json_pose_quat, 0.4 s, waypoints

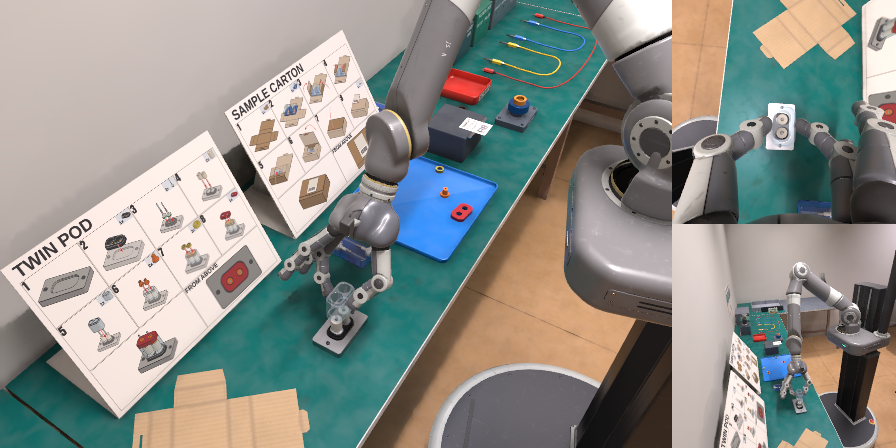R 488 127 112, 17 49 -85, 97 -25 5, 28, tips 0 -28 176, 30 97 176, 0 24 178, -30 95 176. Camera 289 750 880, 23 -69 -68, -95 -31 -1
{"arm": {"position": [0.488, 0.127, 0.112], "rotation": [0.147, -0.758, -0.593, -0.229], "gripper": 0.028, "thumb": [0.000, -0.028, 0.176], "index": [0.030, 0.097, 0.176], "middle": [0.000, 0.024, 0.178], "ring": [-0.030, 0.095, 0.176]}}

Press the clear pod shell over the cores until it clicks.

{"arm": {"position": [0.488, 0.127, 0.103], "rotation": [0.145, -0.758, -0.593, -0.230], "gripper": 0.013, "thumb": [0.000, -0.021, 0.174], "middle": [0.000, 0.015, 0.175]}}
